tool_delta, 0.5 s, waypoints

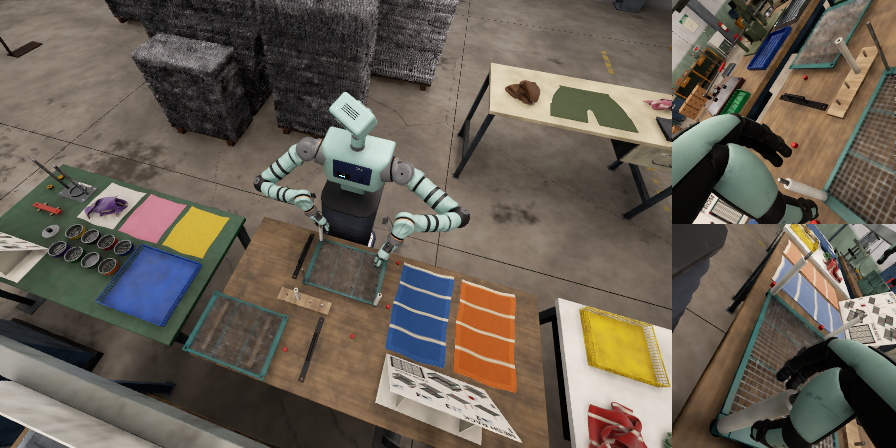R -45 1191 722, 0 100 -1, 81 0 -58, 44, tips 13 12 104, 18 68 105, 3 69 105. L 213 1052 484, 0 100 0, 61 0 79, 46, tips 12 -10 105, 18 -69 105, 3 -68 105. Base. Camera 2125, 2 85 53, 100 -2 0

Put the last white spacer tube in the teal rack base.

R500500490501502500502t500498500i500500500m500500500 L500500500500500500501t500500500i500499500m500499500 B500499500
